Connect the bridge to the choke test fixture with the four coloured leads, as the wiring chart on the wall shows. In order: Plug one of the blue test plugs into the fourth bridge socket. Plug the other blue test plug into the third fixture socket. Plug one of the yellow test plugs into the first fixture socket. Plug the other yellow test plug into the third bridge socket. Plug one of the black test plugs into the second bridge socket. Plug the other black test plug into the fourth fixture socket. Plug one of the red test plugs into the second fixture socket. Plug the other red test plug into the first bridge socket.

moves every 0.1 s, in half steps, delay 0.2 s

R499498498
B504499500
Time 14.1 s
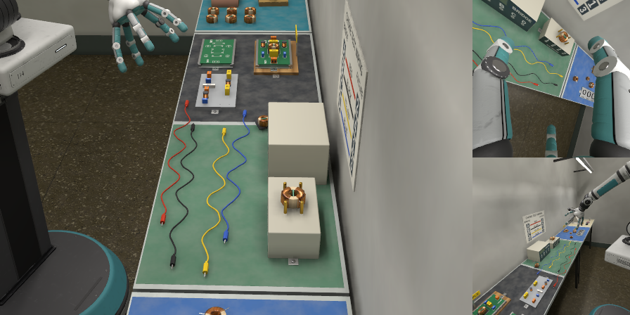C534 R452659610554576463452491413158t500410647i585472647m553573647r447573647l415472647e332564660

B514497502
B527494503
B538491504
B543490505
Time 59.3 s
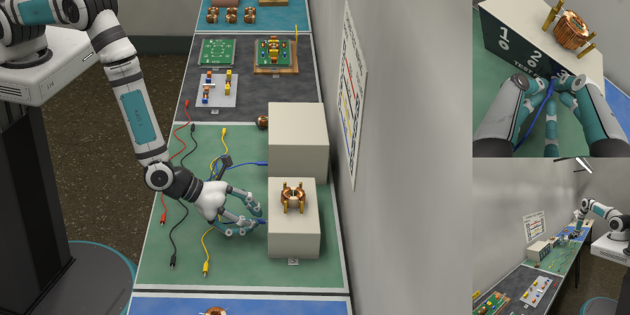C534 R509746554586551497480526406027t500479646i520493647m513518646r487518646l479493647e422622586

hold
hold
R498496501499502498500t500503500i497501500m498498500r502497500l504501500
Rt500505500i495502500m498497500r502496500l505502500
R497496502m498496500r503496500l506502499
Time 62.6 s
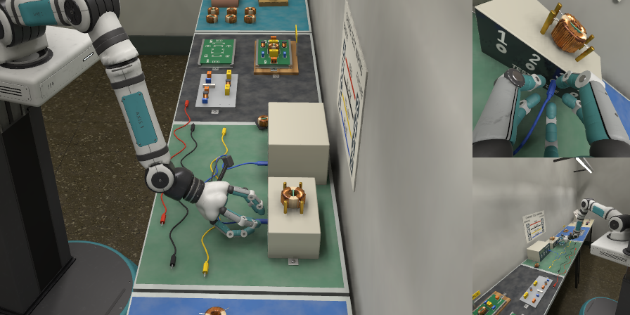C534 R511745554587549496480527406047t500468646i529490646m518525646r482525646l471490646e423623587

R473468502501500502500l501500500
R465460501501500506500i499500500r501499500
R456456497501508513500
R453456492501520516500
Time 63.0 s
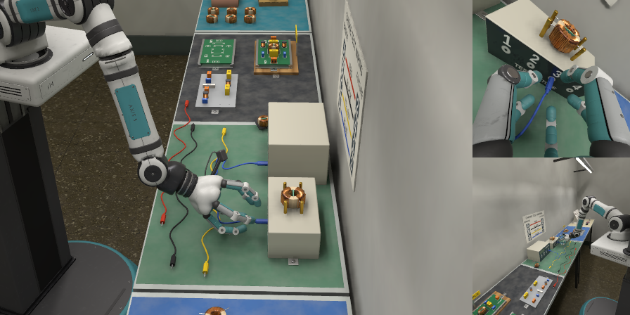C534 R506741554586550496480527406056t500464646i535489646m521529646r478530647l465489646e421618587

R460468485502536515500
R469486477503548512500
R480500475503552508500
R484506475501552506500
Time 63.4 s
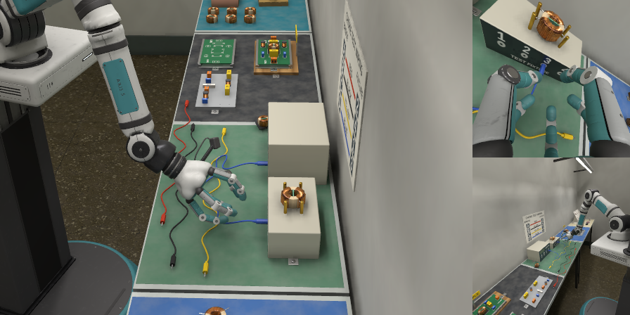C534 R497733551578559481459525412056t500464646i534489647m521529646r479529647l466489646e416605592

R487508475501550506500
R487506475503548505500
R488506477502548503500
R490506476502546503500
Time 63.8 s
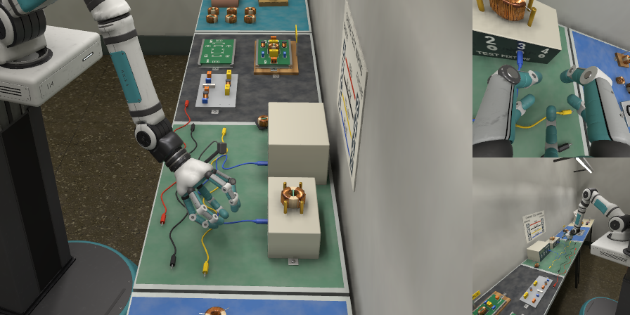C534 R493735545563563455429524434056t500464646i534489647m521529646r479529647l466489646e419602598

R490508476502546503500
R490506476504546502500
R488506477505546504500
R487506475505546504500
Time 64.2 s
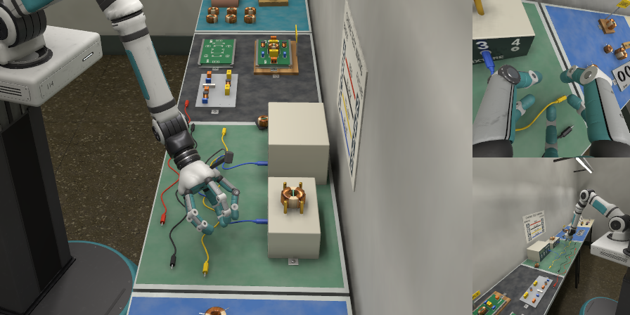C534 R491736539543566438410524463056t500464646i534489647m521529646r479529647l466489646e423604602

R490508476504546502500
R488510472503550501500
R486516471506554501500
R487524475507550500500
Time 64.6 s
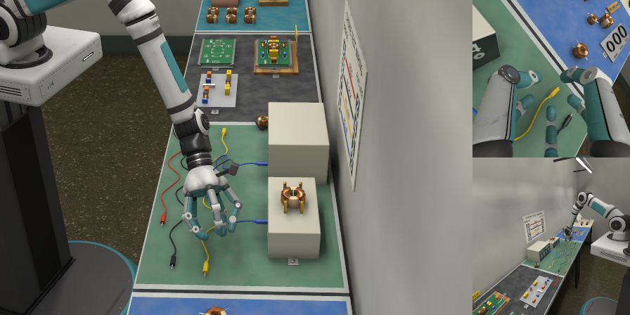C534 R488738533519569430403522496056t500464646i534489647m521529646r479529647l466489646e427608604

R489534483504534500500
R492534491502518499500
R495518496500508500500
hold
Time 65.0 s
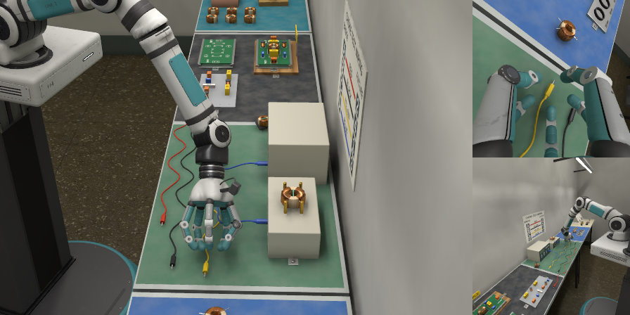C534 R485745528497572430406522526056t500464646i534489647m521529646r479529647l466489646e432618603

hold
R494504499t500502500i497501500m499498500r502497499l502501500
R491512496t500505500i494502500m497495500r504494499l505502500
R487516494502500499500t500508500i491503500m495493500r506492500l508503500
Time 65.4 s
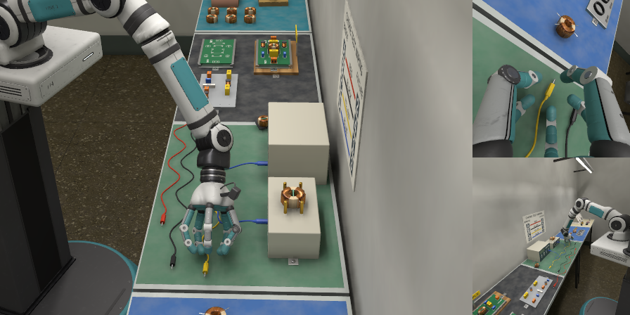C534 R485746528495571430407522528056t500464646i534489647m521529646r479529647l466489646e433621602

R488516496t500510500i490503500m494491500r507491500l510503500
R491518496t500511500i489504500m493491500r507491500l511503500
R494520499t500511500i489504500m493490500r507490500l511504500
R497514499t500510501i494502500m494491500r503495500l511503500
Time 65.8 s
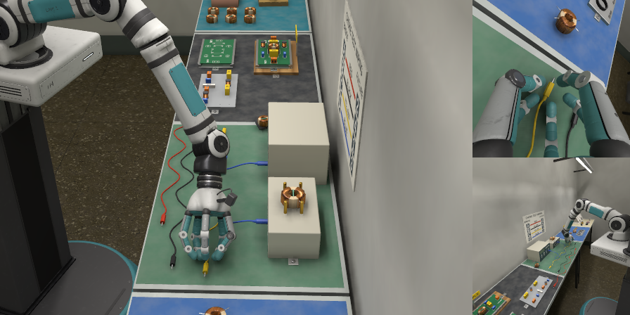C534 R483750527496572431407522528035t500474646i524492647m515521647r486520647l474492647e433622601

R498506501t500504501i494502500m497496500r503495500l505502500
R498502501t500501499i497501499m499498499r501498499l502501499
R497502499t500503498i493502497m497495497r504494497l505502497
R497502499t500502500i498501500m499499500r501498500l502501500
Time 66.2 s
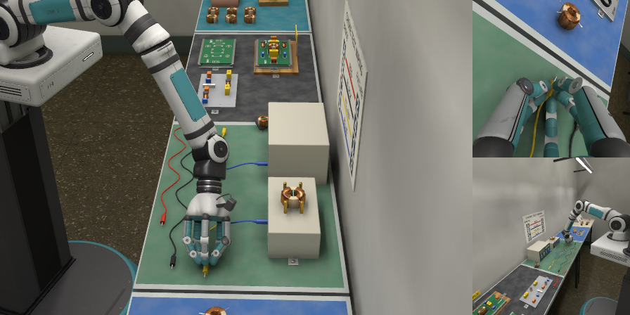C534 R483753527496572431407522528016t500484647i516495647m509513647r491513647l484495647e434625600

R497502499l502501500
R498502501i501500501l501502501
Rr499499500
hold
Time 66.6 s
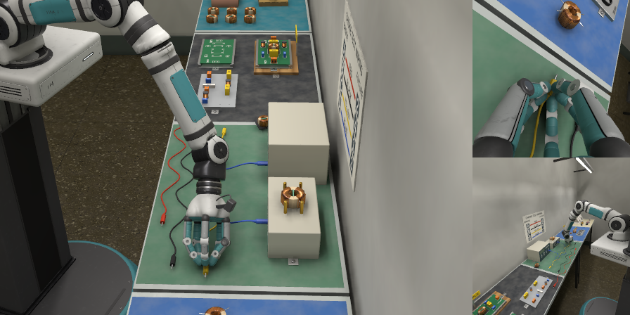C534 R483753527496572431407522528012t500486647i513496647m509511647r493512647l487494646e434625600

R499498498r498499500l500503500
R499484498r497499500l499503500
R497466499
R497450507500496500500
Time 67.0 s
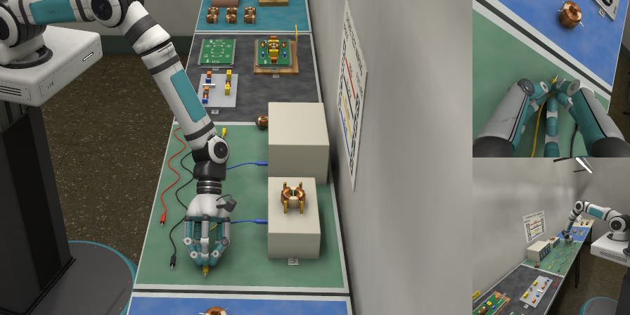C534 R483753527496572431407522528013t500486647i513496647m509512647r493512647l487495647e434625600

R500444514500488500500r499497499
R503452531500472500500l501502499
R505468546498458501500
R505484553498452501500r499496499
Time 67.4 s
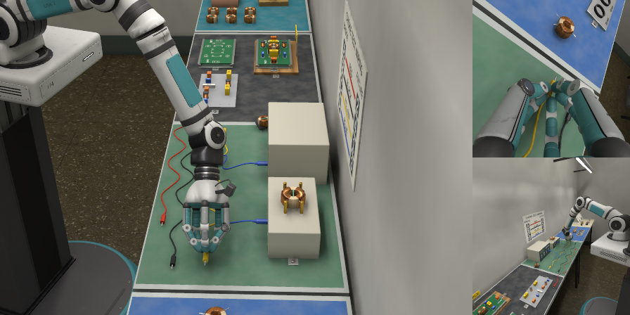C534 R483743529501572430405522522013t500486647i513496647m509512647r491513647l486496647e431617602

R504494556499452498500
R504500556499450498500l502502498
R505500558500450500500
R506498555500450500500r500496498
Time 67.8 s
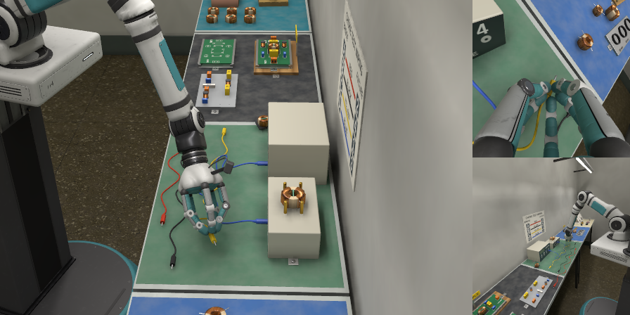C534 R485740541525571434403522487013t500486647i513496647m509512647r491512647l486495647e427607606

R506500555499450498500
R506500555499448498500l503503499
R508500559500446500500
R508498559499444498500
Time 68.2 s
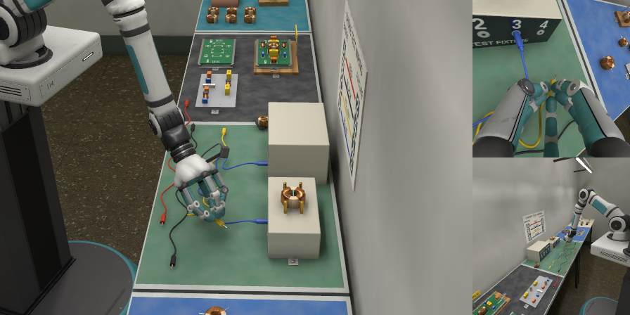C534 R488740554547570447415522452012t500486647i513496647m509512647r492511646l486495647e424602606

R509498560501442497500l502503498
R510500562501442497500l502503498
R515500559501444497500
R520502556501446497500l502504498
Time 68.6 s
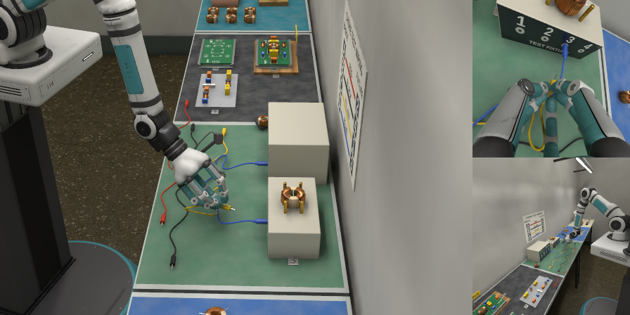C534 R490740568565570471442522422012t500486647i513496647m509512647r492511646l487495647e422600604

R535506542499458498500
R548510524499472498500
R549510510
R539508502r499497500
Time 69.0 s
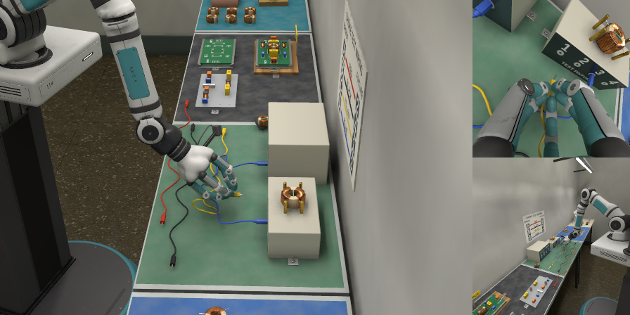C534 R497742579572569494471522407012t500486647i513496647m509512647r492511646l486495646e422602602

R522504501500498500500l503504499
R506500499
hold
hold
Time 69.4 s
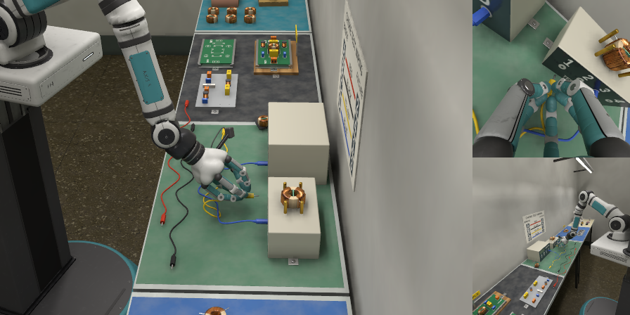C534 R504744580572569497475522406012t500486647i513496647m509512647r492512647l486496647e425606603

hold
Rl503503498
hold
R497498499r499496498
hold
Rr498496498
Rl503503498
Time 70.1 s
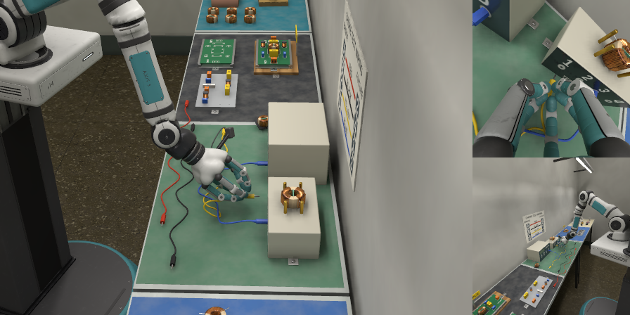C534 R504744579572569497475522406012t500486647i513496647m509512647r492512647l487496647e425606602

hold
hold
R506496499502504499500
R513496499502508499500
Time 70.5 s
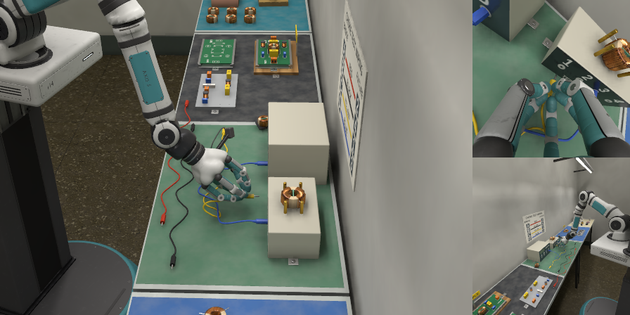C534 R504744579572569497475522406012t500486647i513496647m509512647r492512646l487496647e425606602

R517496501500508500500
R517498501l502503498
R515498498500502500500
R512498497
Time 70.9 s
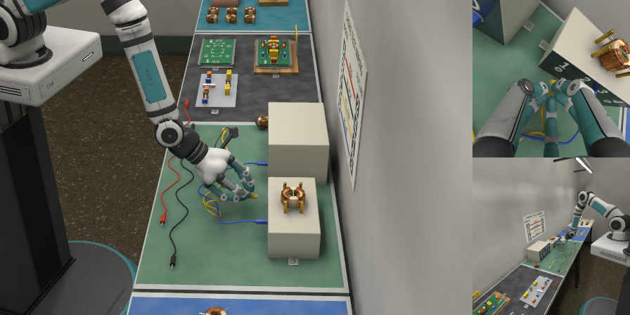C534 R506743579572569495471523407012t500486647i513496647m509512647r492512646l487496647e426607604

R509498499l503503498
R509498499r498496500
hold
hold
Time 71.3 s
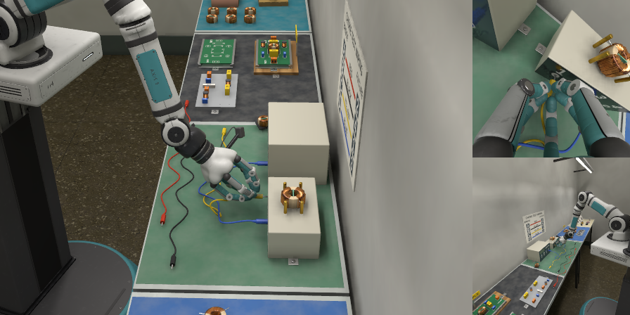C534 R510743579572569494470523407012t500486647i513496647m509512647r492511646l486496646e427608604

hold
R500498500
R503498501
R506498501r498496499
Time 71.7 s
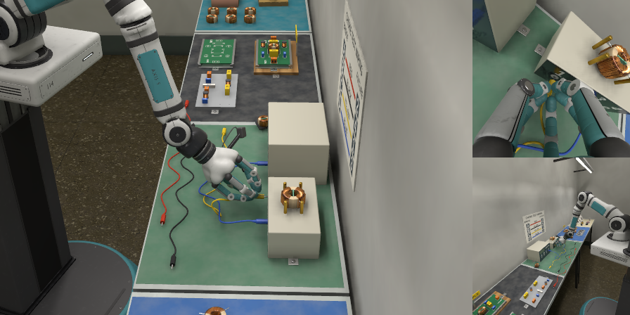C534 R510743579572569494470523407012t500486647i513496647m509512647r491511647l486496647e427608605

R507498500r498496498
R509496499l504503498
R509496499r499496498
Rl506502497
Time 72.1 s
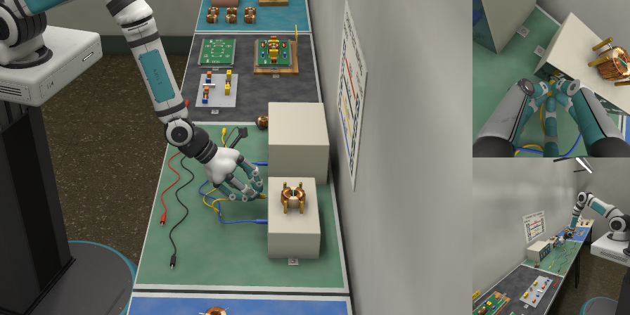C534 R511743579572570494470523407013t500486647i513496647m509512647r491512647l485496647e428608605

Rr500495498
hold
Rr501494498l507502497
hold
hold
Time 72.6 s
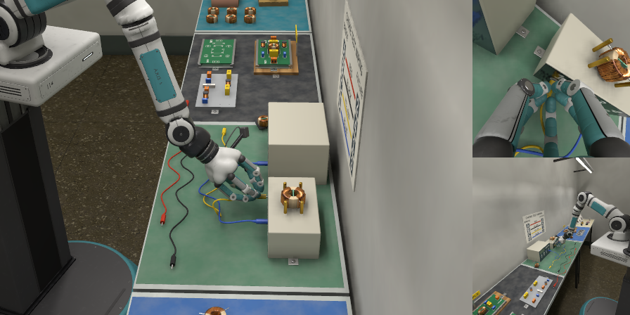C534 R512743579571570494470523407013t500486647i513496647m509512647r490512647l485496647e428608605

Rl507502497
Rr501495498
Rl508502496
hold
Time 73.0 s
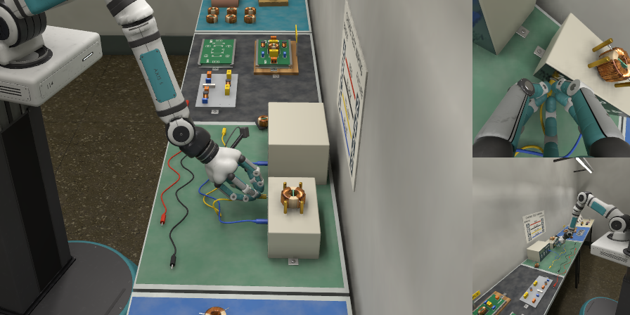C534 R512743579571570494470523407013t500486647i513496647m509512647r491511647l486496647e428608605

Rr501495498
Rr501495497
Rt500498500i502499500m501501500r500497498l506502496
R499496498t500494500i505498500m503504500r498500498l502501497
R494496499500500493500t500493500i507498500m504506500r495503498l498500497
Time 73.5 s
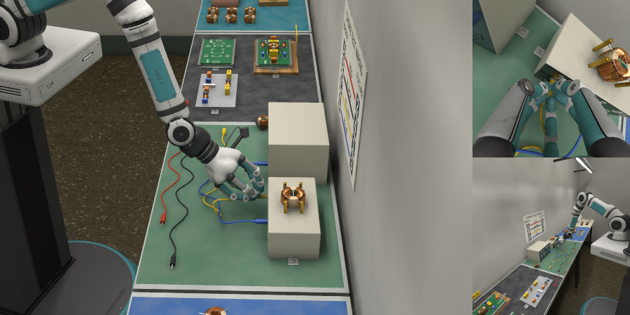C534 R512743579571570494470523407012t500486647i513496647m509512647r492511647l486495647e428608605

R493498500499498487500i506498500r495504498l497499497
R491500501498498482500r495504499l495499499
R490504499499496479500m501501500r496504501l495498503
R490508499498496478500l496499503
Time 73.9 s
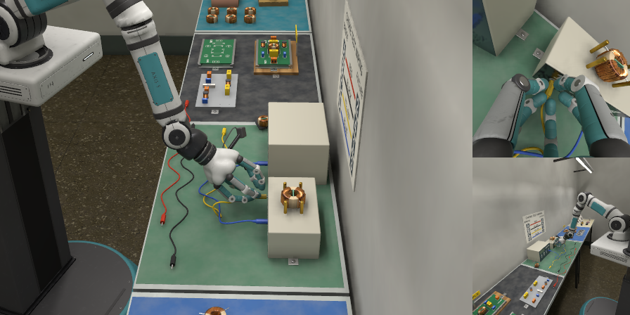C534 R512743579576565494473524407024t500479647i520494647m512517647r488514644l485495643e428609604

R493510500499496479500r498503502
R493512500499498484500
R494512499501498490500r499502502
R494508499500498496500r500502502
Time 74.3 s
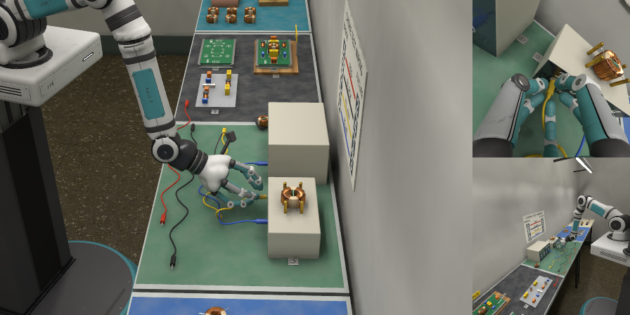C534 R511745579585553496479527406027t500479647i521493647m513517647r486517645l480494646e429615600

R496504500499500498500
Rr500501501
hold
hold
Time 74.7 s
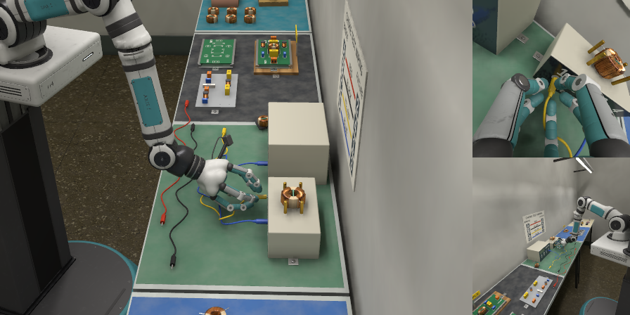C534 R510747579587550496480527406028t500479647i521493647m513517647r487518647l480494646e429618598

Rt500503500i497501500m499498500r501498500l501500501
Rt500506500i495502500m497496500r503495500l504501501
hold
Rt500506500i495502500m497496500r503495500l506502500
Rt500506500i495502500m497496500r504495500l506502500
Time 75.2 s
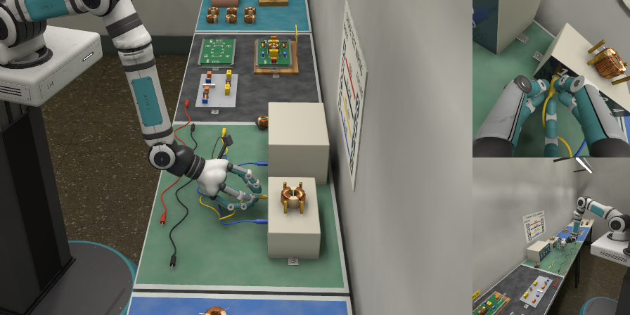C534 R510747579586550496480527406021t500483647i518494647m511515647r489516647l482494647e430618598

Rt500506500i494501500m497496500r504495500l506502500
Rt500506499i494502499m497495499r504494499l507502499
Rt500501499i494502499m496495500r504494499l507502499
R502496499i493502500r501498499l509503501
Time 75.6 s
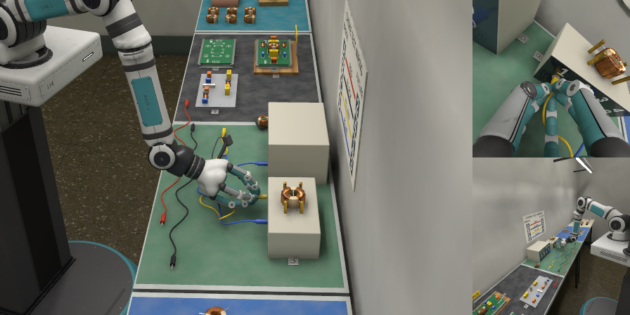C534 R510747579586550496480527406009t500489648i512496647m508511647r493511648l487496648e430618598

R504494500i498500499m499499499l510503500
R512494500t500508496i490503494m494492494r507489493l515505492
R521494499t500519489i475508481m485479482r517476481l529509476
R525494499t500527480i463511466m477469467r524467466l539512459
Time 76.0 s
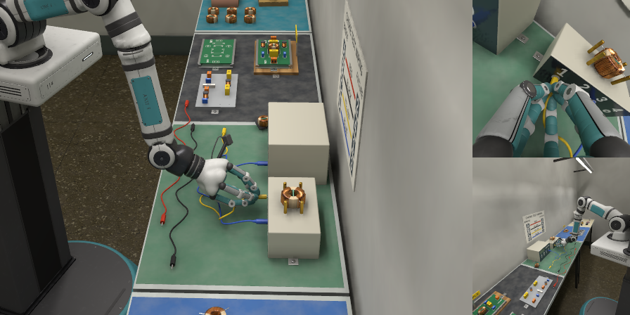C534 R510746579586550496480527406008t500489647i510497649m507509648r492511649l489497652e429618598

R529492498t500526479i463512464m477468465r525466463l541514457
R534492498t500523481i465511466m479470467r525467464l540513460
R538492497t500523482i465511466m479469467r525466463l541514460
R539492495t500524481i464511465m479468466r526465462l541514459
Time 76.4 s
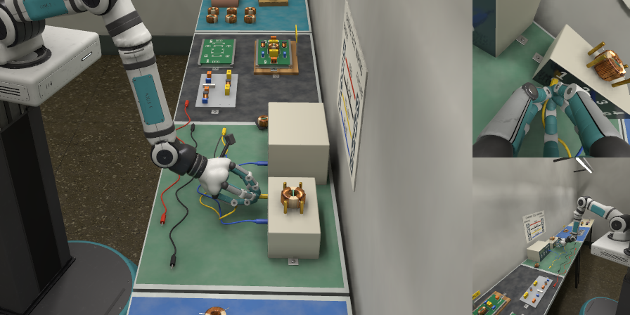C534 R512746579586551496480527406001t500495644i507498646m503508646r493509648l490496649e430618599

R537492496
R523494495
R511496498
R511498498
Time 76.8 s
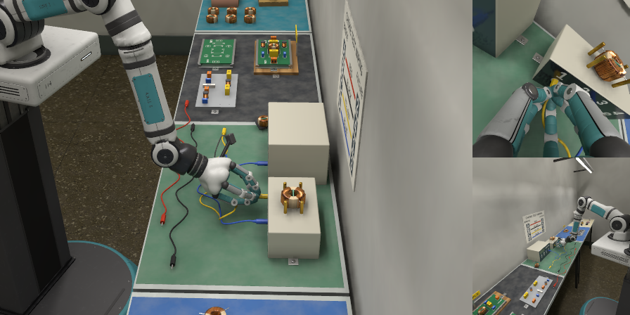C534 R512746579586551496480527406001t500495644i507498646m503508645r492509648l490496649e430618599

R511498498
hold
hold
R509498499t500520484i469510470m482472470r523469466l537513464
R504498500t500501495i490503488m495489488r510487485l515506484
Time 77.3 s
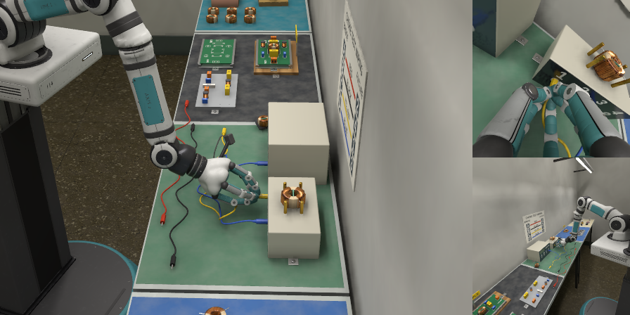C534 R511746579586550496480527406000t500495644i507498646m503508645r493509648l490496649e430618599

R500498500t500482501i517494499m512513499r493511497l487497496
R497498499t500471503i527491501m518522502r487520499l476494498
Rt500470505r485523501l473493500
R491496501t500484502r486519501l483495502
R487488501t500495500r490514500l494498501
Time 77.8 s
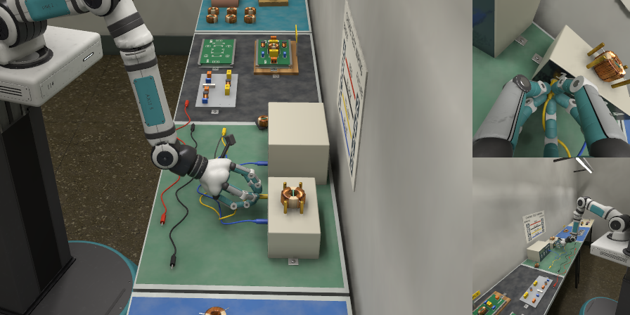C534 R512746579587550496480527406025t500479645i519493644m511516644r488516645l481494645e430618599

R479478501
R469466500501500502500t500501500l501500500
R463458502501498506500r498502501
R455452514500494512500r500499501
